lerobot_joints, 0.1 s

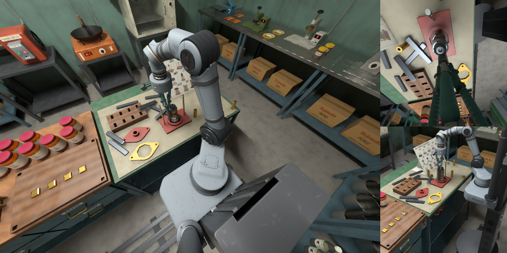R joints 46 -58 16 102 -20 72 53, 503 -41 195, 1 1 -100, -88 -48 -1, 20. Torso joints 725. Base. Camera -1 129 747, 46 -31 -83, -56 -83 0
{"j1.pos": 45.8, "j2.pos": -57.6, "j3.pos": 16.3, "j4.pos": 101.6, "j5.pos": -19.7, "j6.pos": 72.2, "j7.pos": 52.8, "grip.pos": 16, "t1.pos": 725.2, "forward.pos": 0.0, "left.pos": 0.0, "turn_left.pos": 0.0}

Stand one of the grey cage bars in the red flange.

{"j1.pos": 45.8, "j2.pos": -57.8, "j3.pos": 16.5, "j4.pos": 102.0, "j5.pos": -19.9, "j6.pos": 71.5, "j7.pos": 53.5, "grip.pos": 8, "t1.pos": 725.4, "forward.pos": 0.0, "left.pos": -0.2, "turn_left.pos": 0.0}
